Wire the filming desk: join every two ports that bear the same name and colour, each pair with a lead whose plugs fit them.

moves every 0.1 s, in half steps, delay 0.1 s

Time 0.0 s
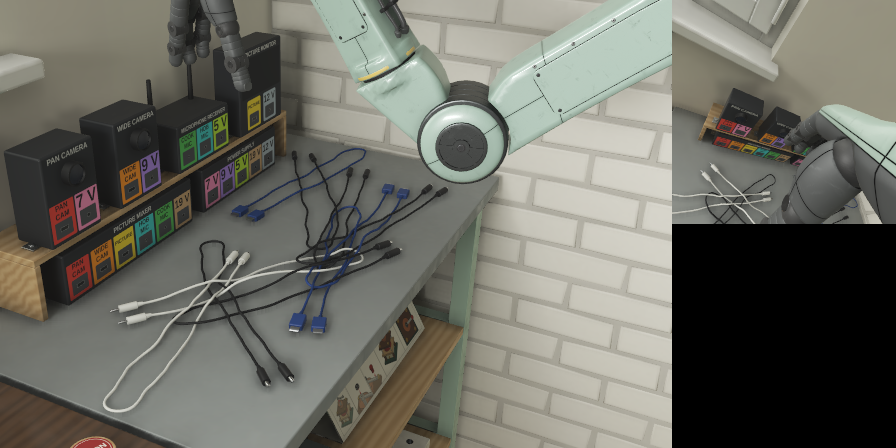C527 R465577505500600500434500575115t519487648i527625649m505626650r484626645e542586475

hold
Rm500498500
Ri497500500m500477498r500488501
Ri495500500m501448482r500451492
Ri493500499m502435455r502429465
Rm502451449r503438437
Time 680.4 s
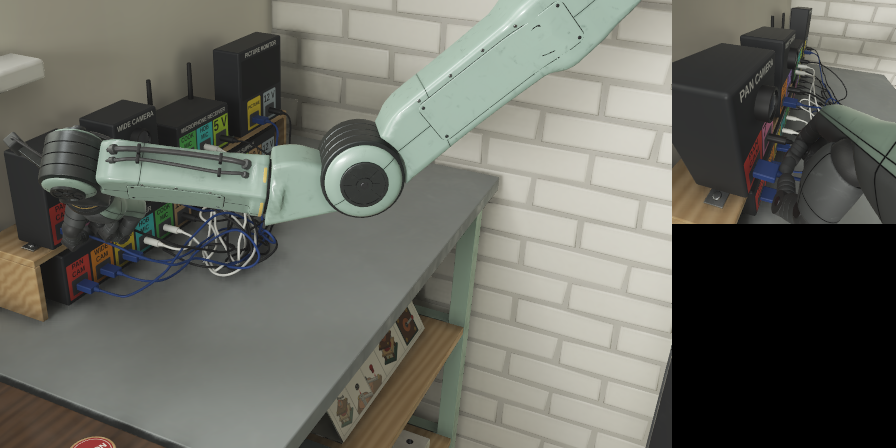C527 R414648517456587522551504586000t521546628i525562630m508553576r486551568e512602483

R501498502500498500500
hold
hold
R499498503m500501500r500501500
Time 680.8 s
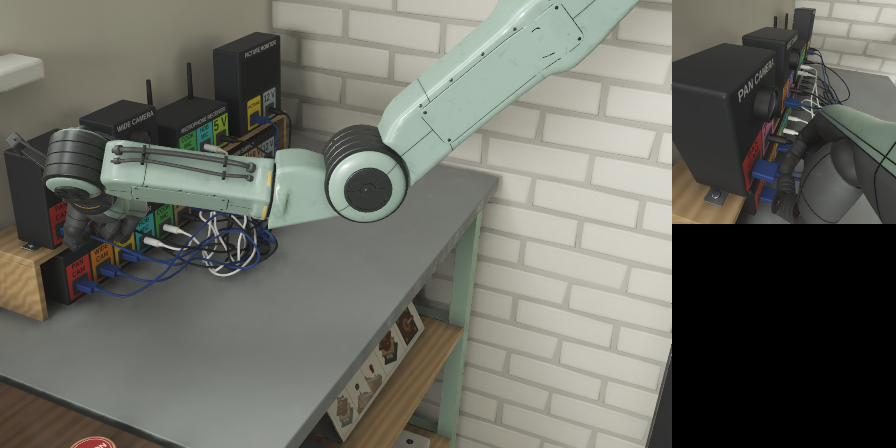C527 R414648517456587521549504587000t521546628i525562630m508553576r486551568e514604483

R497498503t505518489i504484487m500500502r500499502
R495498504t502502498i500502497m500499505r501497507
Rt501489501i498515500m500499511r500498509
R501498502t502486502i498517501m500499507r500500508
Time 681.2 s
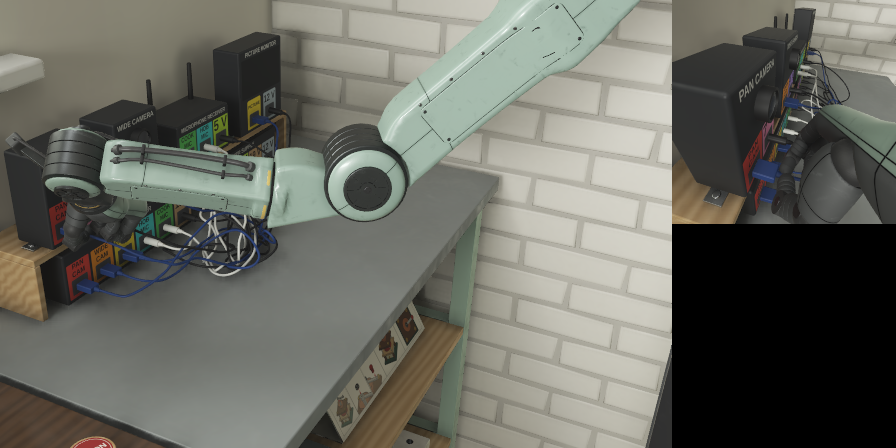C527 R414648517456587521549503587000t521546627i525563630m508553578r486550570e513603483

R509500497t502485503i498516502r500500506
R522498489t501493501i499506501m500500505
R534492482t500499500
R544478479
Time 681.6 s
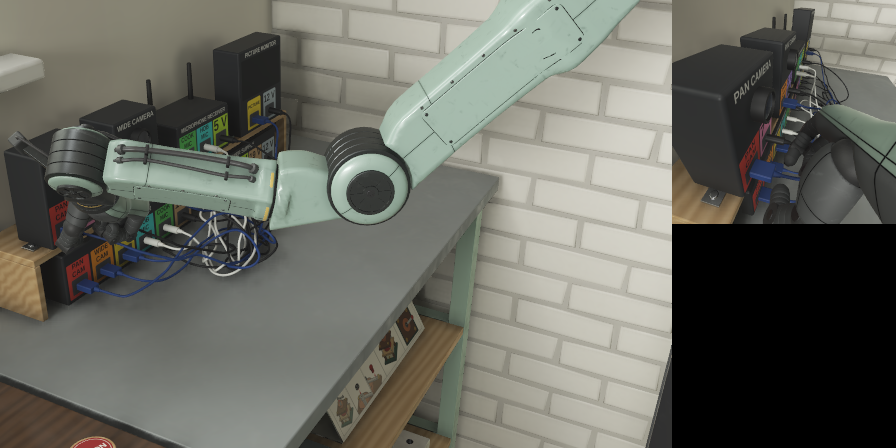C527 R416647516456587521549504587015t523532629i523580631m508552586r487549579e515605483

R546466478
R538460481t500501500i500499500
R525462487
R513476494
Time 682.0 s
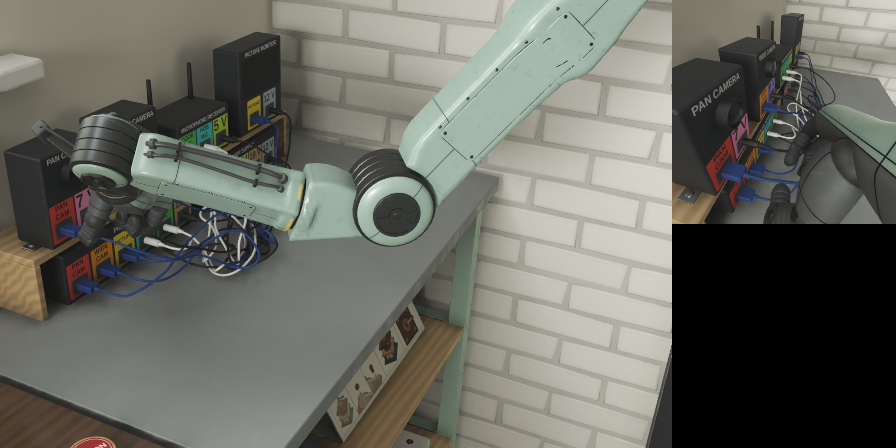C527 R425641512455587521549504587014t522533629i523580631m508552590r487549580e522611481

hold
hold
hold
R518484496t500498500i500502500
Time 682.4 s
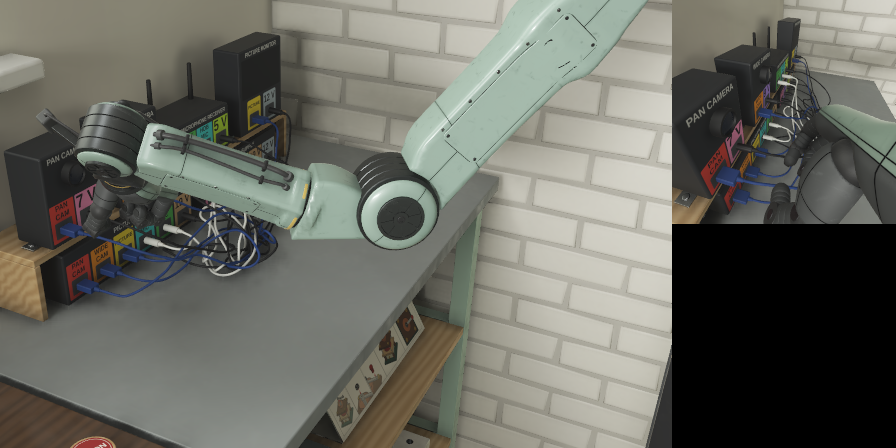C527 R427638511456587521549504587013t522534629i523579631m508552590r487549580e523612481

R538468494499496498500t500494500i500505500
R556468498499486496500t500491500i499509500
R567476505498478494500t499489502i498510502
R574486513499472492500t497489508i497511508
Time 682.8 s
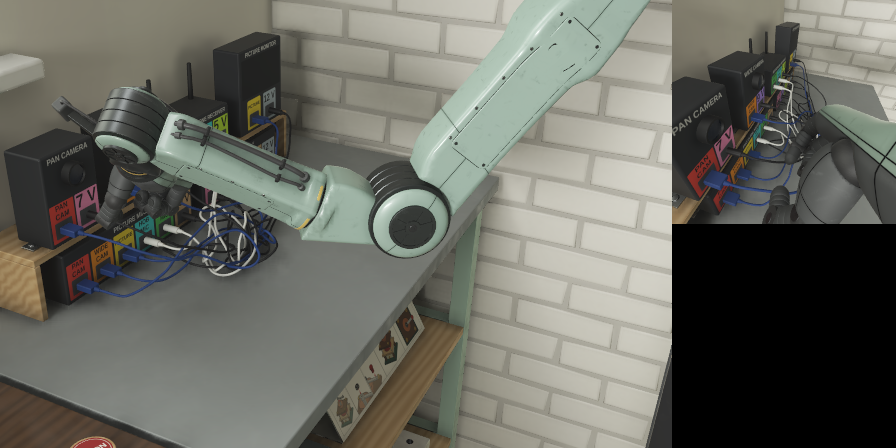C527 R434633510456588519545504589020t522529629i523584631m508552590r487549580e528616481

R583498521498464488500t496491511i498507510
R589508525499460485500i498506509
R592514530500458487500
R596522534500456487500t500499502
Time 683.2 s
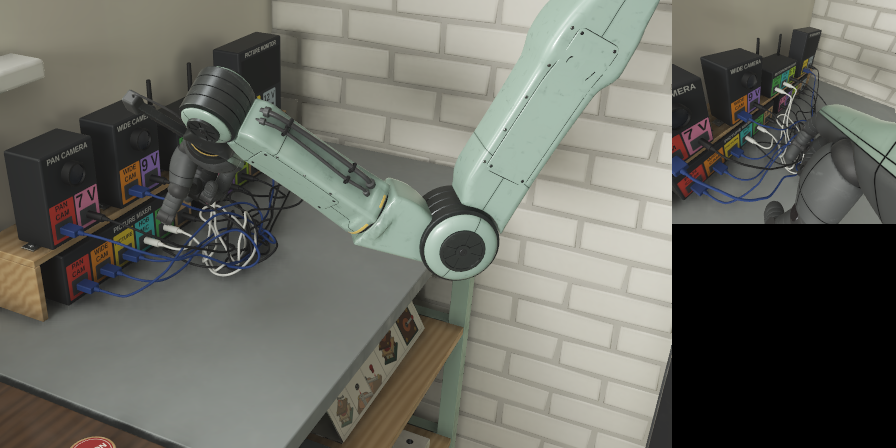C527 R452632514460591506520502598038t519517639i520596641m508552590r487549580e546626485

R594528536502454487500
R590530535504456486500t501499501
R578532531504462488500
R561530526505468490500
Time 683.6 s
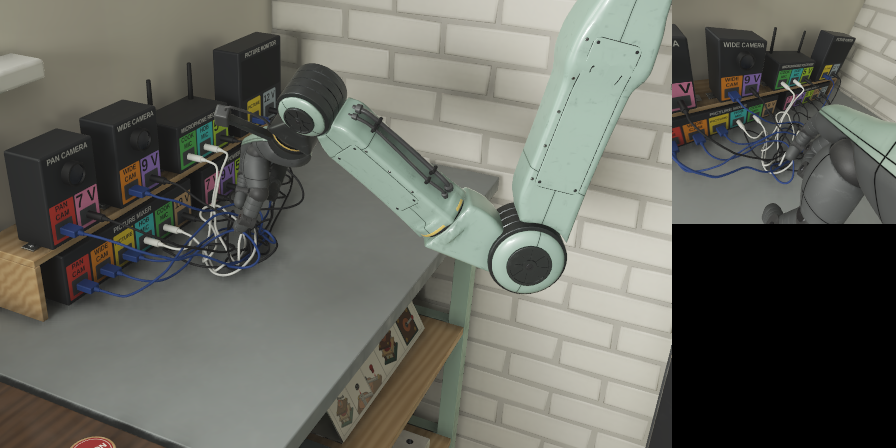C527 R473638521469595494485501599040t519516641i519597643m508552590r487549580e571633490

R544526519504478492500
R527520512501490497500
R512510504
hold
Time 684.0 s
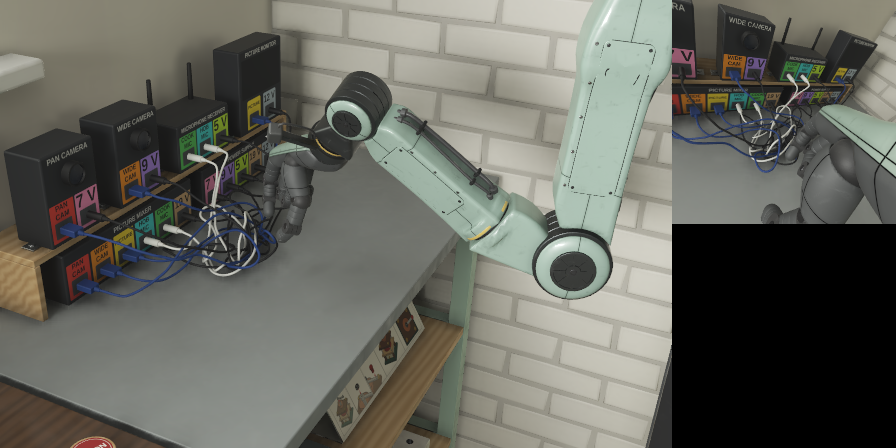C527 R484643525475596492468500595040t519515642i519597643m508552590r487549580e584634489

hold
hold
hold
hold
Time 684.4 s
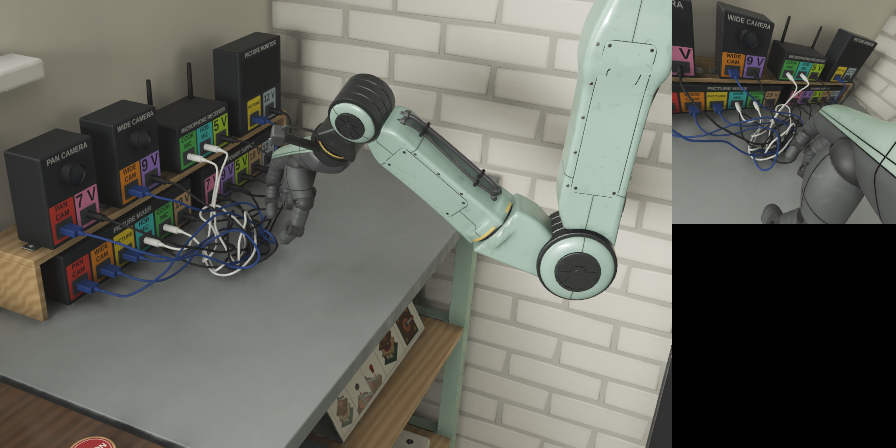C527 R485644525475596492468500595040t519515642i519597643m508552590r487549580e585634489

hold
hold
hold
hold
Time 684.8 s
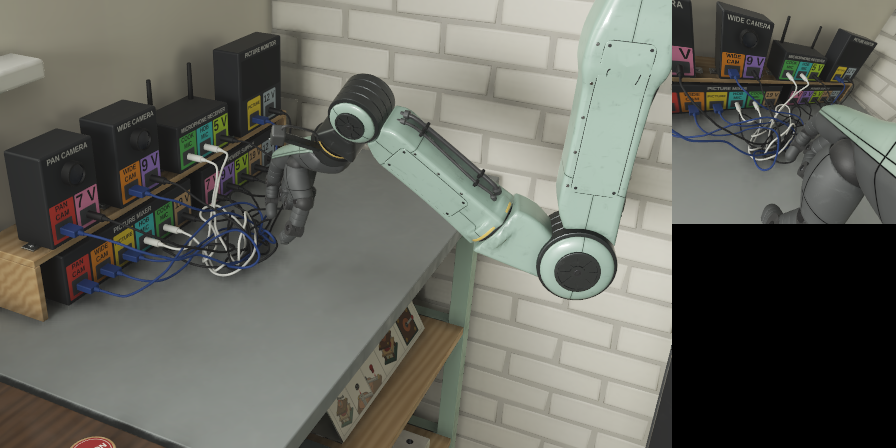C527 R485644525475596492469500595040t519515642i519597643m508552590r487549580e585634489

hold
hold
hold
hold
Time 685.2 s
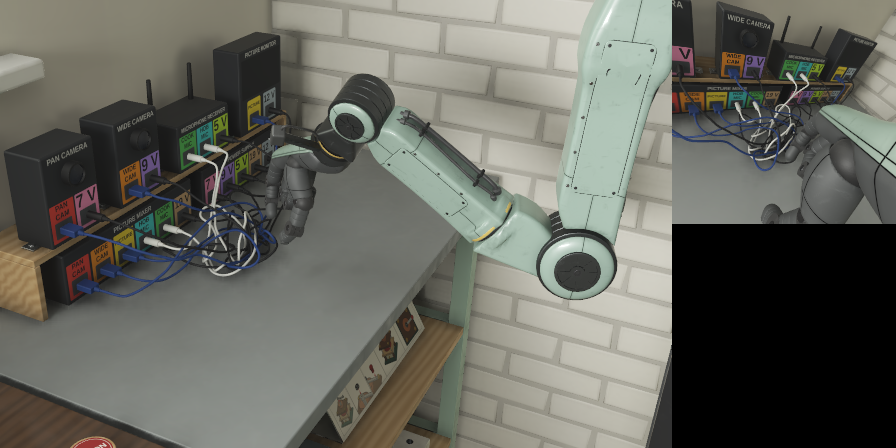C527 R485644525475596492469500595040t519515642i519597643m508552590r487549580e585634489

done
